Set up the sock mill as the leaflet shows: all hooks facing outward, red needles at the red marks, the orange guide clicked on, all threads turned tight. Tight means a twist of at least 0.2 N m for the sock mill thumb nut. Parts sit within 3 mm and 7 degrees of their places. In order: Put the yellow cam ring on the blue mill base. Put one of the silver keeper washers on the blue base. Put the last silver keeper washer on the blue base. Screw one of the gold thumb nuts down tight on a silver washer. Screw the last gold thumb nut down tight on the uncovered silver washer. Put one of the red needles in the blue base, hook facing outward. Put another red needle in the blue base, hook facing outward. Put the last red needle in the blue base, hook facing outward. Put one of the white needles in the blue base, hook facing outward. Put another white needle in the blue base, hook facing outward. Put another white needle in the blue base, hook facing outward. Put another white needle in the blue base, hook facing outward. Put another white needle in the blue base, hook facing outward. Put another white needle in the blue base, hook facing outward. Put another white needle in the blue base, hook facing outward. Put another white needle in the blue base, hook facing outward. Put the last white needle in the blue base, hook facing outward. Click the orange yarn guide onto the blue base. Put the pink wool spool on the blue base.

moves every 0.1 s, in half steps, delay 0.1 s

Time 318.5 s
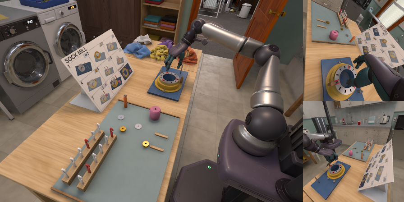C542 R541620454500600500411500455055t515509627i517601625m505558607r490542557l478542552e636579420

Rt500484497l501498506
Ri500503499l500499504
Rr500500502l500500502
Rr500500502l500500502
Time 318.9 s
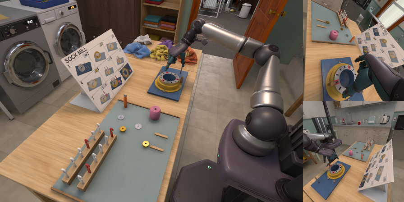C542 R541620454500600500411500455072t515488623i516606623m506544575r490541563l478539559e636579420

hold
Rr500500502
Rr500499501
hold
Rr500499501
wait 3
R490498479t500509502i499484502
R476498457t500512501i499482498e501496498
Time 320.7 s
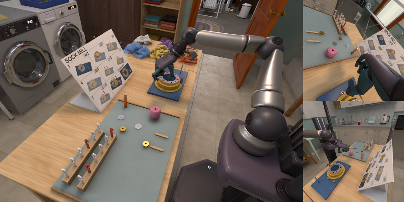C542 R519622417501600500406500465029t516516609i516576608m506544574r490540566l479539560e631567417

R432524373502514501500t500502498i500497499r500500499l500500499e438442484
R433530374502514501500t501506497i501495498m500500497r500500497l500500498
R434538377501514503500t500500499i500500501m500500501r499500500l500501500
R437548379499514502500i500502501m500500501r500500501l500500501
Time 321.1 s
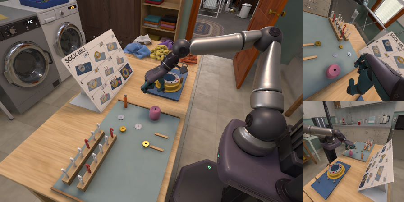C542 R507627396501600500404501473022t516520607i517571606m506544572r490540564l479539558e618556414

R440562386499512502500t500498500
R445576397500512500500e378440448
R457588417501510503500e381454448
R469594440e386466447
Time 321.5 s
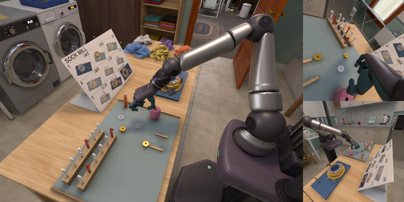C542 R498638379501600500402501479026t516518607i517575608m506544574r490540566l478539560e603547408

R483586464
R494568484500502500500
R501540496
R502518501
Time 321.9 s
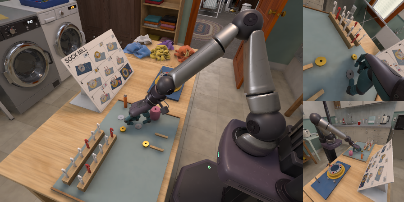C542 R494652373500600500402500481026t516518607i517575608m506544574r490540566l478539560e586543401

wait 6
R502500501
hold
hold
hold
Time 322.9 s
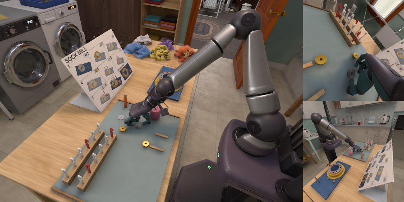C542 R494653373500600500402500482026t516518607i517575608m506544574r490540566l478539560e584543400

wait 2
R503508499t501505500i500495500
R504514498
R504514498i501495500
Ri501495500
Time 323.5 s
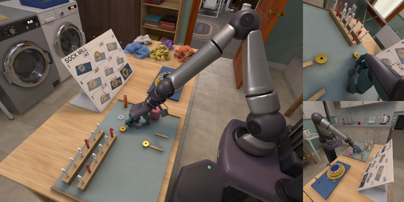C542 R494655373500600500402500482019t517523607i517570608m506544574r490540566l478539560e582542398

Ri501495500
Rt500502500i500495500
Rt500503500i500495500
Rt500500499i500499500
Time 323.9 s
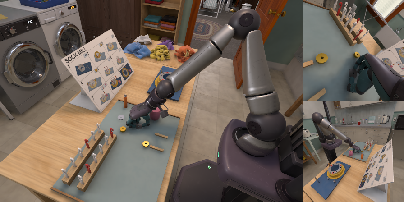C542 R495656373500600500402500482016t517524607i517566608m506544574r490540566l478539560e582542398

Rt500502499i500497499m500500499r500500499l501500499
R502500501t501504498i501496498m500500497r500500497l501500497
Rt500504499
R502498501t500504498i501495498m500500497r500500497
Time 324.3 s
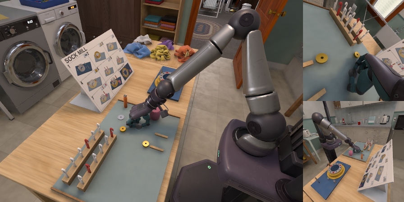C542 R495656373500600500402500482016t517525607i517566608m506544572r490540564l479539557e582542398

R502492501m500500497r500500497l501500497
R502482501m500500497
R501474498m500500497r500500497
R503468499m500500497l500501498
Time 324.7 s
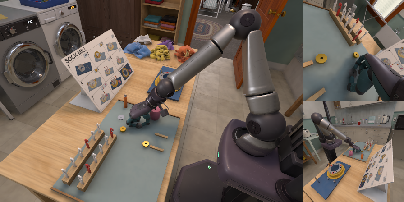C542 R495653374500600500402500482015t517525607i517566608m506544568r490540561l479539555e584543399

R504452508
R511434520500502500500m500500497r500501498
R522414549500506500500e593512534
R536406578500510500500m500501498r500501499l500501499e614516535
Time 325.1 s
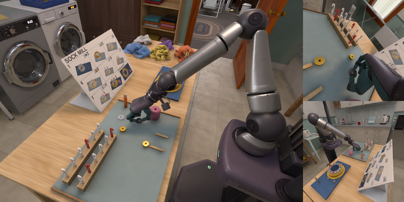C542 R496643377500600500401500483015t517525607i517567608m506544565r490540558l479540553e594543403

R550410607500516500500e625520530
R558422624499520502500r499501499
R563440638500522500500
R566452644500524500500
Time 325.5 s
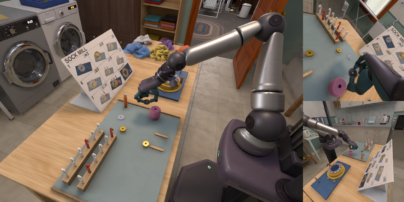C542 R505629397500600500400500494016t517525607i517567608m506545564r490541558l479541552e616546406

R568464648500524500500e588528507
R568472648500524500500e578532507
R570482649500526500500e565534508
R570490649500526500500e553534507
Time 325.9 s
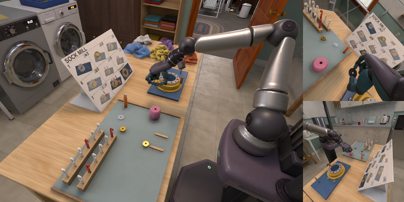C542 R517624423499600500400499508016t517525607i517567608m506545564r490541558l479541552e630552407

R569498651501526498500e542534509
R569506651501526498500e533536513
R570514649501524498500e525538517
R570522649500524500500e520542521
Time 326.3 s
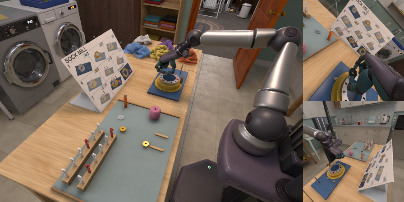C542 R530625449500600500403500524016t517525607i517567608m506545564r490541558l479541552e637558410

R568534646500524500500e512550525
R565548639501522498500e506558531
R554566619503516499500e502564533
R543578593503510499500
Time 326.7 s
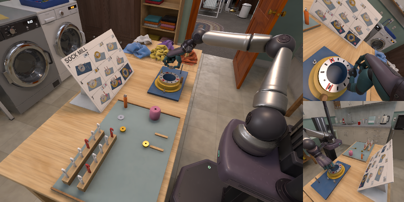C542 R540631471500600499406500535016t517525607i517567609m506545564r490541558l479541552e638565413

R527580557
R514566526
R504540508
hold
